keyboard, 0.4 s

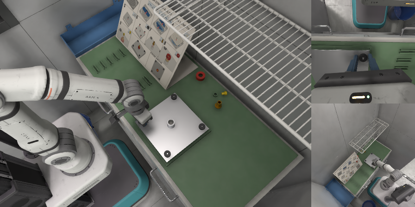R -128 811 338, 0 100 0, -69 -1 73, 31. Base. Camera 868, -8 89 45, 100 9 0

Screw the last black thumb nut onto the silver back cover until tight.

> q49
